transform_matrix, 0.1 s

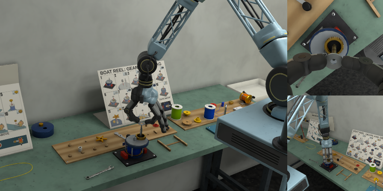R 618 143 150, 0 0 -100, -80 -59 0, 22, tips 0 -25 158, 30 100 174, 0 20 160, -30 100 173. Base. Camera -475 1153 926, 68 -62 -40, -65 -75 7
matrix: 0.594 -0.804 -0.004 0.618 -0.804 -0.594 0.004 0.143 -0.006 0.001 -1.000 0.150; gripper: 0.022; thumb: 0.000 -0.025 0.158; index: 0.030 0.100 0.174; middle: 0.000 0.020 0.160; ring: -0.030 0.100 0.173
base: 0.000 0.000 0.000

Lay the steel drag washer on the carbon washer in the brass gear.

matrix: 0.594 -0.805 -0.005 0.616 -0.805 -0.594 0.004 0.144 -0.007 0.002 -1.000 0.144; gripper: 0.007; thumb: 0.000 -0.023 0.156; index: 0.030 0.101 0.173; middle: 0.000 0.015 0.158; ring: -0.030 0.101 0.173
